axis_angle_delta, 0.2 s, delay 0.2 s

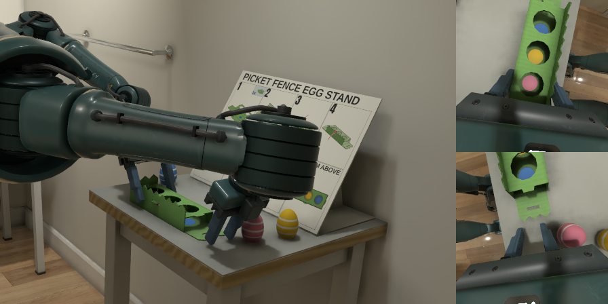R 414 -182 21, -2 42 -91, 100 3 -1, 34. L 420 46 27, 1 -50 -87, -100 -2 0, 71. Base. Camera -198 -893 421, 63 73 -25, 77 -64 8

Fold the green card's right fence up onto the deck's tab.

right position: 0.0 0.1 -0.1
left position: -0.9 0.0 0.1; rotation: -0.99 -0.12 -0.01 0.9; gripper: 6.7
base: 0.0 0.0 0.0
